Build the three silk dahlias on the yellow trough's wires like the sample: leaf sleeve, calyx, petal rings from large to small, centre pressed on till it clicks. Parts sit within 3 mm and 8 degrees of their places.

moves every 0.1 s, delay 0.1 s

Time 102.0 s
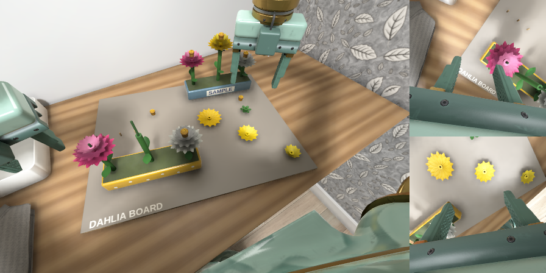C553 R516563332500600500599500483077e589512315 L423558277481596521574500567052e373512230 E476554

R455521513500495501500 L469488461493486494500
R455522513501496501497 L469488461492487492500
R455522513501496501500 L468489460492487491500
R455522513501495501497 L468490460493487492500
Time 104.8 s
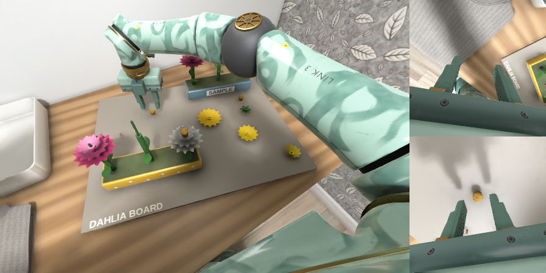C553 R450600352500600500600500502035e515535318 L396551244501600500548499588052e367525185 E476554

hold
R500500500500500500497
R500501500500500500490
R500505499
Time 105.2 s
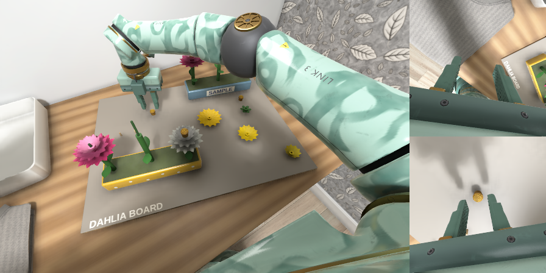C553 R450601352500600500600500502025e514535318 L396551244501600500548499588052e367525185 E476554

R501509499500500500497
R501510500
R501509500
R500506500
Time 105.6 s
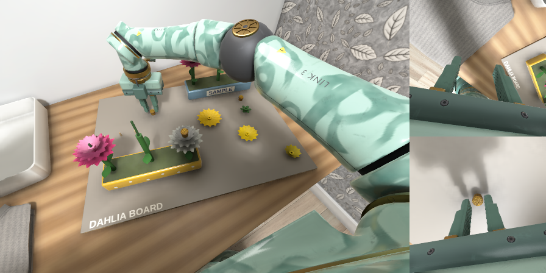C553 R450605352500600500600500502022e514538318 L396551244501600500548499588052e367525185 E476554

hold
R500500499
R500500499500500501478
hold
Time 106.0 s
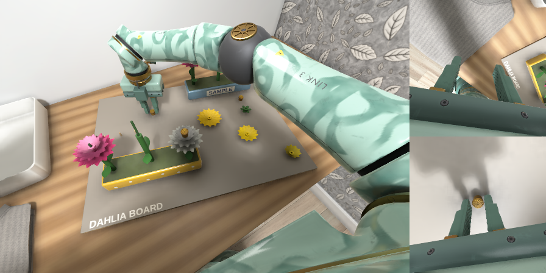C553 R450606352499600500600501502017e514538318 L396551244501600500548499588052e367525185 E476554

R501500500500500500500
hold
R500498499
R500489497
R499478493
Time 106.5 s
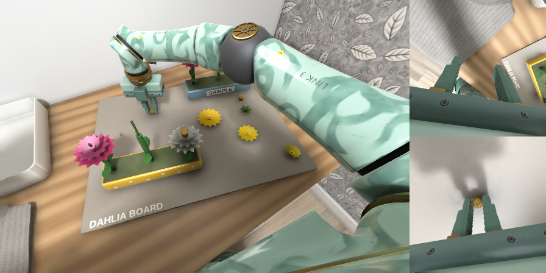C553 R450604351499600500600501502017e515537318 L396551244501600500548499588052e367525184 E476554

R497469482
R495467469
R493466463
R492467461
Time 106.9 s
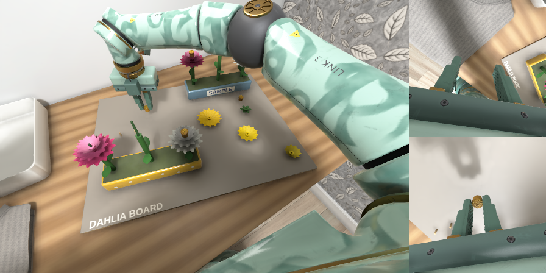C553 R448590340499600501600501502017e518527320 L396551244501600500548499588052e367525185 E476554

R492466460
R492466460
R492465461
R491466461
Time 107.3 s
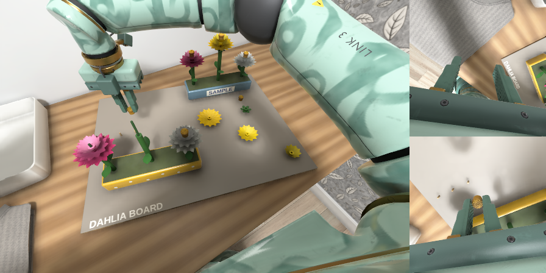C553 R445578325499600501600501502017e518517317 L396551244501600500548499588052e367525185 E476554

R491468460
R491472458
R491480455
R491489455
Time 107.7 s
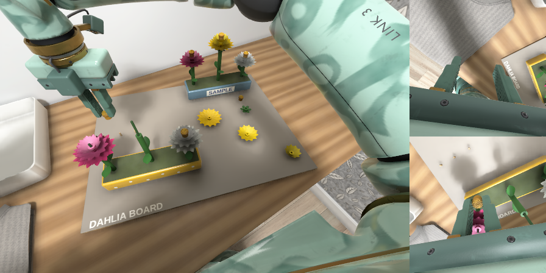C553 R440564305499600500600501502017e513509312 L396551244500600500548499588052e367525185 E476554

R494499465
R496505478
R499505490
R500502497
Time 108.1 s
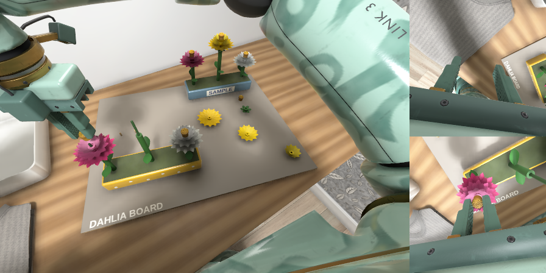C553 R438565294499600500600501503017e510509310 L396551244501600500548499588052e367525185 E476554

hold
hold
R500501500
R500503500
R501505500
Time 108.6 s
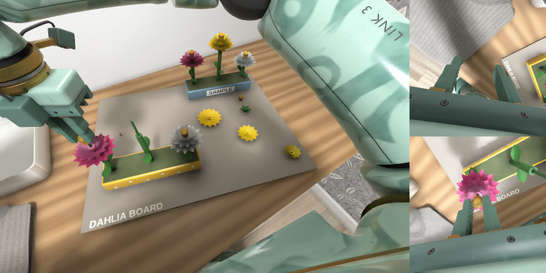C553 R438566294499600500600501502017e510510310 L396551244501600500548499588052e367525185 E476554

R501507499
R500509499
R500510500
R501509500e499509503
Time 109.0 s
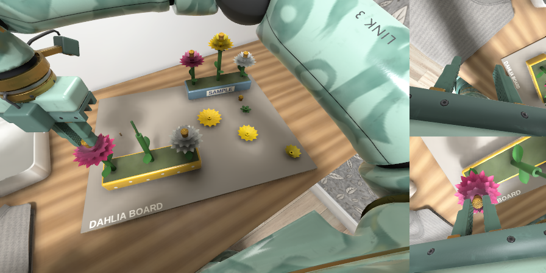C553 R438569294499600500600501502017e510511310 L396551244500600500548499588052e367525185 E476554

R501511500
R501512500
hold
R500507500
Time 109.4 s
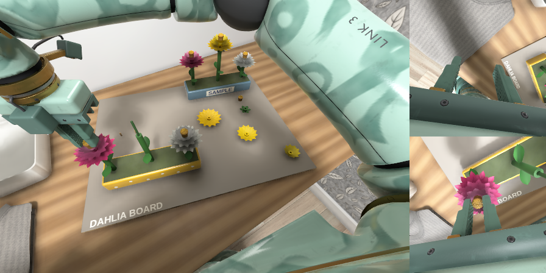C553 R438570295498600500600502502017e509513312 L396552244500600500548499588052e366526185 E476554

R500503500
hold
hold
hold
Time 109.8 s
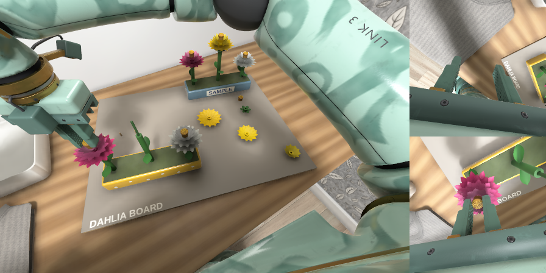C553 R438570294499600500600501502017e509513311 L396551244500600501548499588052e366526185 E476554

hold
R501500500
R501497500
hold
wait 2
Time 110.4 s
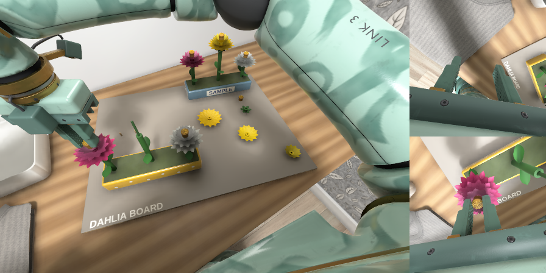C553 R438569294499600500600501503017e510513311 L396551244501600500548499588052e367526185 E476554

hold
R500496500500500500510
R500496500500500500507
R501497499
hold
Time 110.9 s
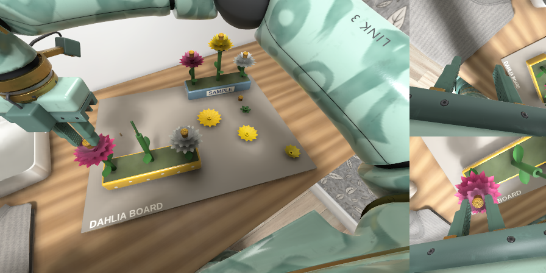C553 R438569294499600500600501503024e510512311 L396551244500600500548499588052e367526185 E476554

R501497500
R501489501
R507487509500501500519
R516493520500503500500
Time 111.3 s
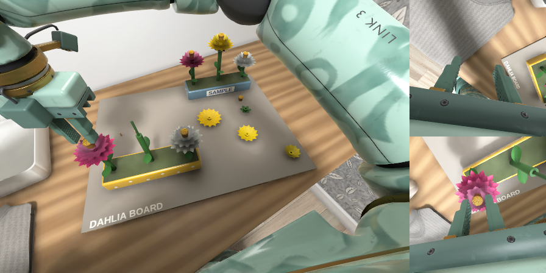C553 R440565297499600500600501501043e511510311 L396551244501600501548499588052e367526185 E476554

R525502529500504500500
R533508533500506500500
R538513532500507499500
R541516530500508499500
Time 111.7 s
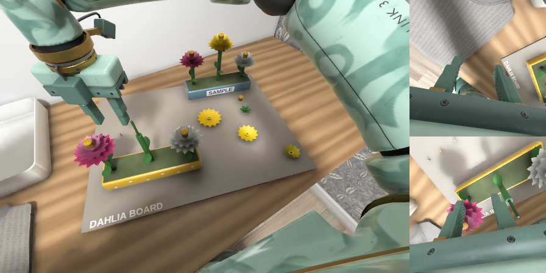C553 R452568310499600500600501494043e525512319 L396551244501600500548499588052e367526185 E476554

R542516527500508500500
R544517525500509500500
R544517524500509499500
R544517524500509499500
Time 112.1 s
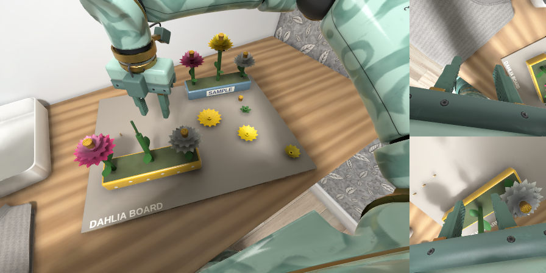C553 R473577323499600500598501479043e544516325 L396551244501600501548499588052e367526185 E476554

R544517524500510500500
R545517523500510500500
R545518523500510499500
R544517524500510499500
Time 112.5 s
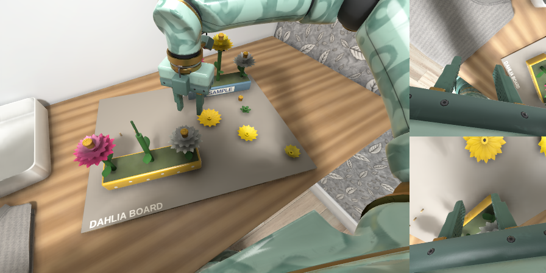C553 R493585333499600500593501464043e563521326 L396551244501600501548499588052e367526185 E476554

R543517524500510499500
R544517524500509500500
R544517524501508500500
R543517525501508499500
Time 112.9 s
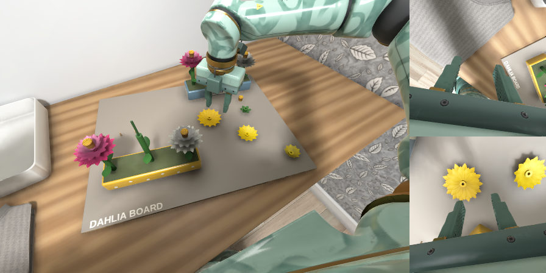C553 R512592344499600500588501452043e580525323 L396551244501600500548499588052e366526185 E476554

R542517525500508499500
R542519525500507500500
R537518522500505500500
R528515517501504500500
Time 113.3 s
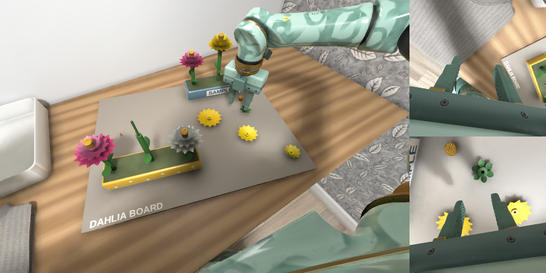C553 R529600354499600500583501444043e590530319 L396551244501600500548499588052e366526184 E476554

R517510511
R507504505
R502500501500500499500
hold
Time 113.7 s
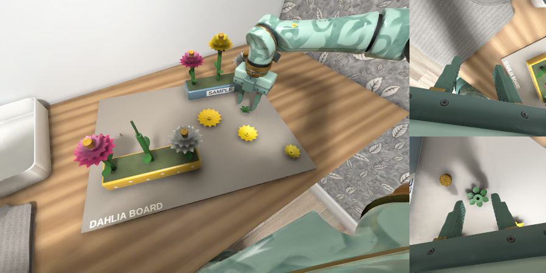C553 R532602357499600501582501443043e592531318 L396551244500600500548499588052e366526185 E476554

hold
R500506499
R500511499500500500497
R500512500
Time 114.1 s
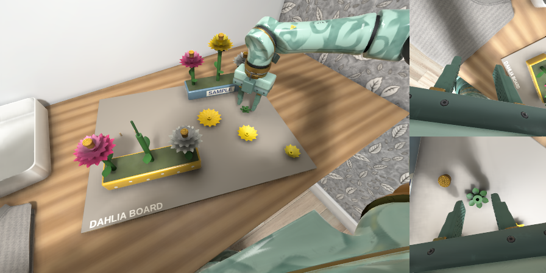C553 R532605356500600500582500443040e592532318 L396551244500600500548499588052e367526185 E476554

R499510500
R500506499
R500503499
hold
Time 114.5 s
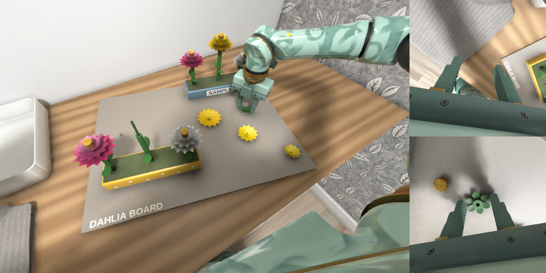C553 R532608356500600501582500443040e591534318 L396551244500600500548499588052e367526185 E476554

hold
R500499500500500500497
hold
R500499500500500500497
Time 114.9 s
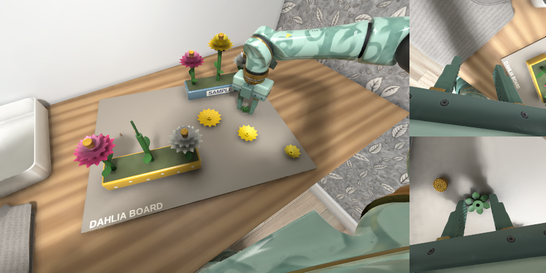C553 R532608356500600500582500443037e591534318 L396551244500600500548499588052e367526185 E476554

hold
R500500500500500500497
hold
R500498499
R498491497
R494482494
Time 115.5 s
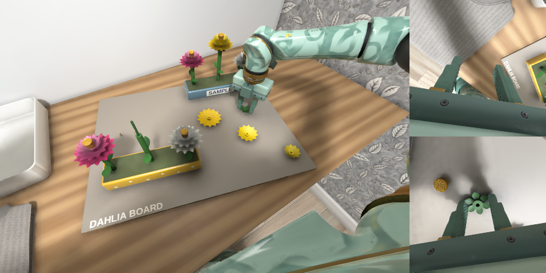C553 R532607356500600500582500443034e591533318 L396551244500600500548499588052e367526185 E476554

R483476485500498500500
R472472477500497500500
R466470472500496500500
R465469471500495500500
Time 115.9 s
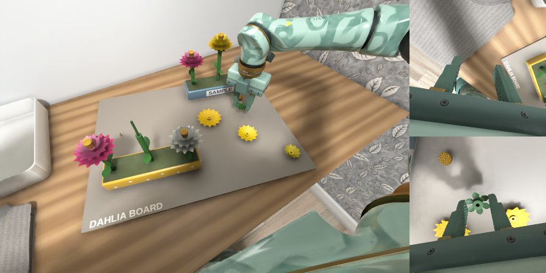C553 R521595347500600501584501446034e588528320 L396551244500600500548499588052e367526185 E476554

R464469471500495500500
R463470471500494500500
R463470471499494500500
R463469471499494501500
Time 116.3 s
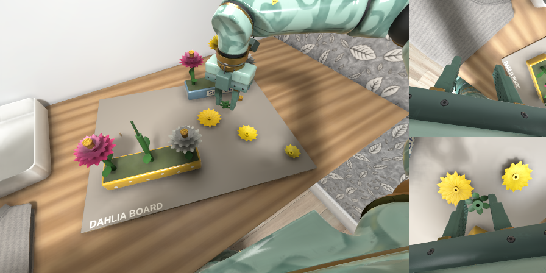C553 R506583336500600501588501453034e576521323 L396551244500600500548499588052e367525185 E476554

R464470472499493501500
R463470472500493500500
R462471471500494500500
R462472470500494500500
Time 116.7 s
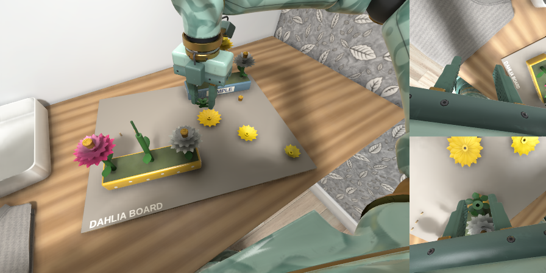C553 R490570324500600501593501462034e561513324 L396551244500600500548500588052e366525185 E476554

R462473470500494501500
R461475470499495501500
R460479469499495500500
R461485469500496500500
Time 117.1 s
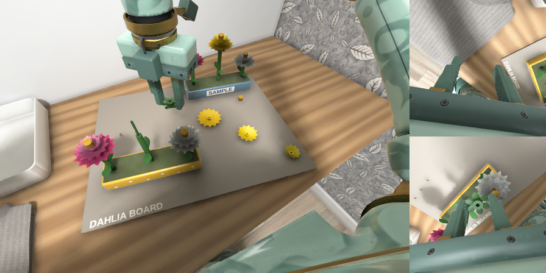C553 R473559311500600500595500470034e543506322 L396551244500600500548500588052e366525185 E476554

R469493474500497501500
R479500482500498501500
R490503492 L501499500
R497501498
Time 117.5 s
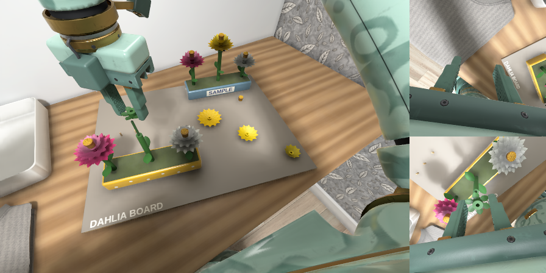C553 R461557301500600500597500474034e532505319 L396551244500600500548499588052e367526185 E476554

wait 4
R501500500
hold
hold
hold
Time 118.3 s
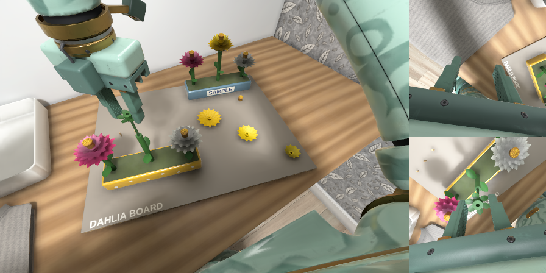C553 R461557301499600500596501474034e532505319 L396551244501600500548499588052e367526185 E476554

R501501500
R501503500
R500506500499499500500
R500509499
R500514499500500500500
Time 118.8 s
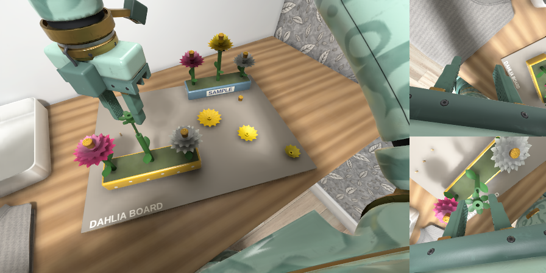C553 R461559301500600499597500475034e532507320 L396551244501600500548499588052e367526185 E476554

R500518500
R501520500
R501520500
R500513500
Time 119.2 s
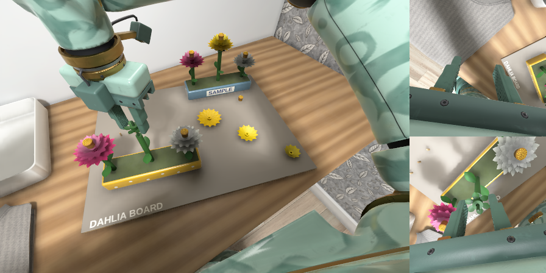C553 R461568301500600499597500474034e531512321 L396551244501600500548499588052e367526185 E476554

R500506500
hold
hold
hold
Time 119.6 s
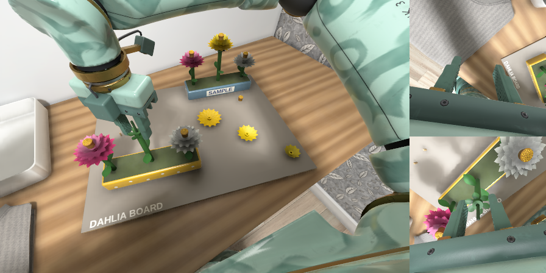C553 R461570301500600499597500474034e531513322 L396551244501600500548499588052e367526185 E476554

R501500500500500500509
hold
hold
hold
R500495499
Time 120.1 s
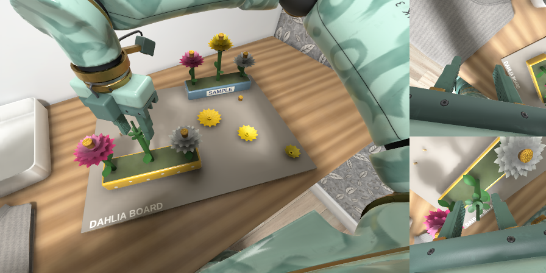C553 R461570301500600499597500474043e531513322 L396551244501600500548499588052e367526185 E476554

R500486500
R504484507500499500540
R511489519500498501540
R519501530500497500540
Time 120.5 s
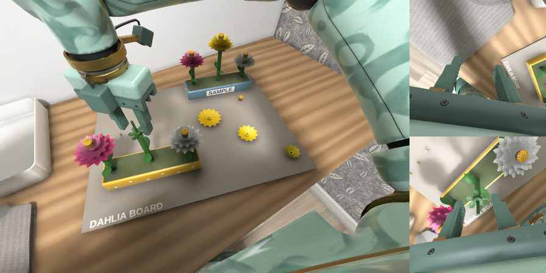C553 R463565305499600499597501476076e535510322 L396551244501600501548499588052e367526185 E476554

R526513535500495500516
R529523534500494500500
R531530530501493500500
R531533527501493500500
